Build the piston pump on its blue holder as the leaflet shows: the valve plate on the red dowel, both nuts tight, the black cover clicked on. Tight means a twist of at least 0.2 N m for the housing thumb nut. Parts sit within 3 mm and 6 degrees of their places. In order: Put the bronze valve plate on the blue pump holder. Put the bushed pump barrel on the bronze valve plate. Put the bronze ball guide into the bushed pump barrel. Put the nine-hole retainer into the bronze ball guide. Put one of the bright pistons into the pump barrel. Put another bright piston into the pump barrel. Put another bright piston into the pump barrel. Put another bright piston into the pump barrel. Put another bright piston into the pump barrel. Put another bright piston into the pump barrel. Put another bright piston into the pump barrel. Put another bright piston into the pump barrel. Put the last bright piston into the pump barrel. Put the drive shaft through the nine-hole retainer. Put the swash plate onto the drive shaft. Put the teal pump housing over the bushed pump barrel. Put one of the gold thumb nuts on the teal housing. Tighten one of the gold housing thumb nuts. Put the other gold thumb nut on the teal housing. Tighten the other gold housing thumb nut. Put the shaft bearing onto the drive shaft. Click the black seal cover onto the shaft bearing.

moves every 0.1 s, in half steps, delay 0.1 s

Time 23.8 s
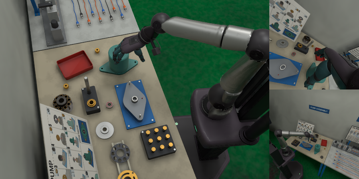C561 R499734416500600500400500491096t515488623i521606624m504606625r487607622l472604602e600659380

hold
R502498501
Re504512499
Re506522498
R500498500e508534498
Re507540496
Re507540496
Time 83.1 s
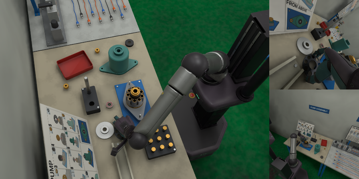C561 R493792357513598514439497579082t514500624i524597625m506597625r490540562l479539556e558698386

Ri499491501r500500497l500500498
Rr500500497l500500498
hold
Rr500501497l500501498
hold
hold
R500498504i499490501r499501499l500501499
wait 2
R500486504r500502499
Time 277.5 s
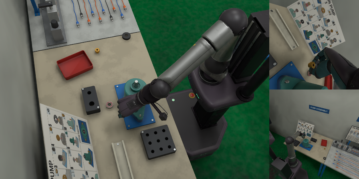C561 R497763367481594528415499448011t515529624i515564625m506545563r490543555l478542550e591671417

R579540525500496500500
R548538518
R523528510500498498500
hold
R502506502
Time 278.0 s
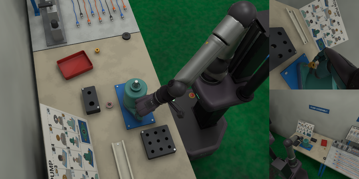C561 R513771371481594528417499445011t515529624i515564625m506545563r490543555l478542550e598670422

hold
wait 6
R500498504
R498498504
hold
R500498502
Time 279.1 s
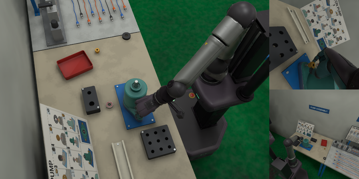C561 R513772371481594528417500445011t515529624i515564625m506545563r490543555l478542550e597670422

hold
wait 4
R500504504
R500510504
R500516504
R500520502
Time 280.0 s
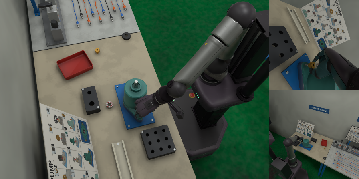C561 R513772371481594528417500445011t515529624i515564625m506545563r490543555l478542550e597670422

R500518502
R502516502
R502510502
hold
hold
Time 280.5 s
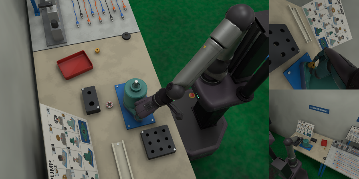C561 R512776371481594529417500445011t515529624i515564625m506545563r490543555l478542550e595670419

hold
R500500502t500512497i502489497
R500502502t500504499i501496499
Rt500499500i500501500
Rt501497500i500503500
Rt501495500i500505500
Rt500491500i500510500m500499505r500498504l500498504
Rt500493500i500507500m500499506l500499503
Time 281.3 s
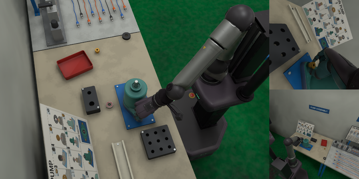C561 R512777371481594528417500445016t515526625i515568625m506545563r490543555l478542550e595670419

Rm500500506r500498507l501498505
Rt500499500m500500506r500499504l501499502
Rm500500505r500500504l500500502
Rr500500502l500500502
Rm500500502r500500502
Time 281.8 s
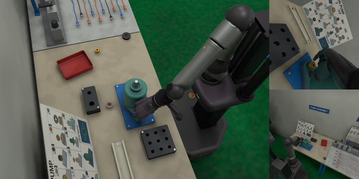C561 R512777371481594528417500445025t515519625i515574625m506544572r490541563l478540556e595670419

Rr500500502
Rl500500502
Rr500499501
hold
Rl501500501
R502500502502504502500
R502500502508508503500
R502500500517516506500
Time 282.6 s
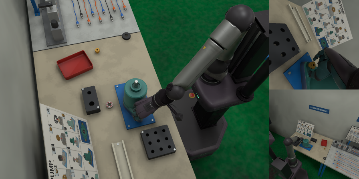C561 R512777371481594529416500445025t515519625i515575625m506544574r490540566l479539559e595670419

R502502498525522510500
R502502496529526513500
R501502494532528515500
R502502496532528515500e476522436
R504502496532526517500
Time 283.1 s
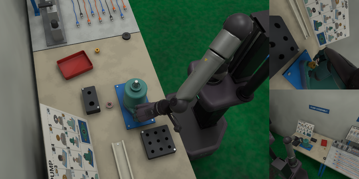C561 R513777371481585549408502460025t515519625i515575625m506544574r490540566l479539560e593672410

R504502498525520514500
R504500500515512509500
hold
hold
R500498502
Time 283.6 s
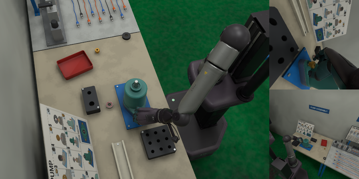C561 R513777371481577561404500471025t515519625i515575625m506544574r490540566l479539560e590676401

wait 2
R500500502504504504500
R504500496506506503500
R509502473
R522500458
R539500468
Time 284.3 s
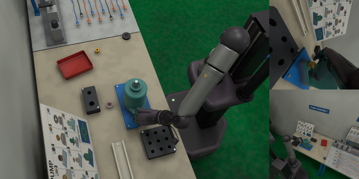C561 R513777370482575564404500473025t515519625i515575625m506544574r490540566l479539560e589677398

R550498497500500502500
R536500537
R512498567
R489500577
R470502581i498495500
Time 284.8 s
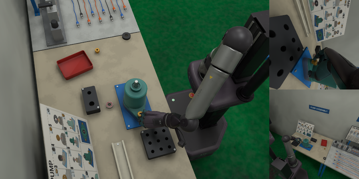C561 R520777368480575563404499472028t515519625i517579626m506544574r490540566l479539560e592676400

R435502554i498487500
R414500504i499484499
R429500455i500494499
R467500431i500501500
R505498425500500500500
